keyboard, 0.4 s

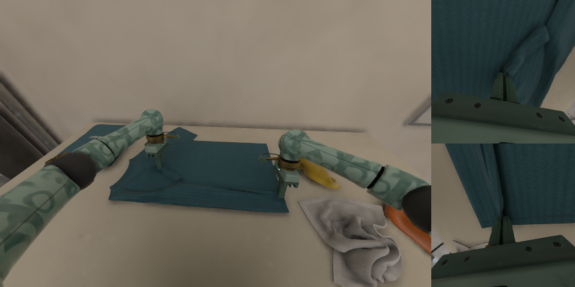R 244 496 295, -3 95 -30, 7 30 95, 3. L -249 494 430, -1 96 -28, -7 -28 -96, 3. Base. Head 7 40. Camera 1341, 0 64 77, 100 0 0

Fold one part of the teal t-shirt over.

R> w2 i1 z21 L> w1 i1 z21
